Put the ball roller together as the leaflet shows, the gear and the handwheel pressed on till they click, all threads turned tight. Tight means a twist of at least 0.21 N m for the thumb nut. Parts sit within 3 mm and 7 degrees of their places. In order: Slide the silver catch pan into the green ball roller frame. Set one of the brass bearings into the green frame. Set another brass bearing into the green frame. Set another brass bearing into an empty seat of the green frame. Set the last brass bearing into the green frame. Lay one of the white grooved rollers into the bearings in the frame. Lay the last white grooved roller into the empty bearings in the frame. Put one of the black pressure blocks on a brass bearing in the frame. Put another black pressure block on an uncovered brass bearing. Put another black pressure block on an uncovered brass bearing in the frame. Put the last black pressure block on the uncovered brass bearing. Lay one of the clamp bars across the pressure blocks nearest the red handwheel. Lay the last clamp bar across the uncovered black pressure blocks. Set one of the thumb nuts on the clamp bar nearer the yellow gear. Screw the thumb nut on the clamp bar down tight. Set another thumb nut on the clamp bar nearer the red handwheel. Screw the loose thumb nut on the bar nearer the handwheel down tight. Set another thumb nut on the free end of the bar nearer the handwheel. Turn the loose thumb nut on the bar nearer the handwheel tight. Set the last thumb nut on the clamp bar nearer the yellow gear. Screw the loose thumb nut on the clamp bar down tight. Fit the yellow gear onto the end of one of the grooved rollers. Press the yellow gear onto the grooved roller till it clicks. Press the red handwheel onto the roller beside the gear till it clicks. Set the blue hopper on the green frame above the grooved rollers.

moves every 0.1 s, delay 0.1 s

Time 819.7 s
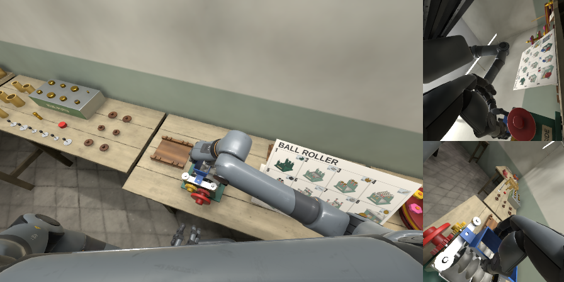C555 R493646324505598517406499533044t517514623i526574624m506575625r486543556e587614261 L484662270534501594437574522062t517492623i527414624m506414624r487460567e406607257 E497556

R500504500
R500505500
R500506500
R500500500
hold
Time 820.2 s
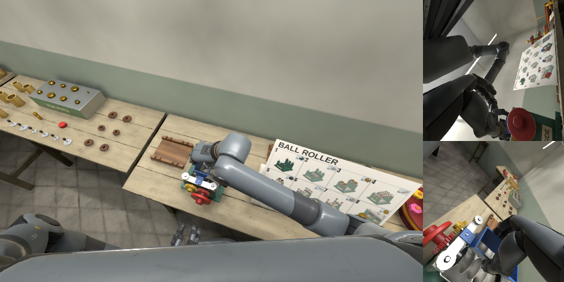C555 R493647324505598517406499533043t517514623i526574624m506575625r486543556e587614261 L484662270534501594437574522062t517492623i527414624m506414624r487460567e406607257 E497556

hold
hold
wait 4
R500501500
R500502500
R500503500
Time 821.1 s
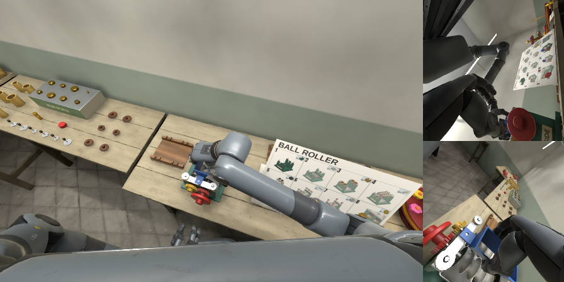C555 R493648324505598517406499533043t517514623i526574624m506575624r486543556e587614261 L484662270534501594437574522062t517492623i527414624m506414624r487460567e406607257 E497556

R500504500
R500505500
R500504500
R501504501
R501505501
